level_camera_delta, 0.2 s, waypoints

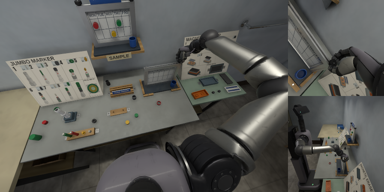R 227 403 501, 1 100 -1, -38 1 93, 19, tips 13 25 104, 20 56 105, 5 57 105, -8 35 48. Base. Head -12 59. Camera 1410, 0 86 52, 100 0 0

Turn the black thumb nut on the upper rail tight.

R500500502501564501485t501513496i498494498m500493498r499501499 B500500500
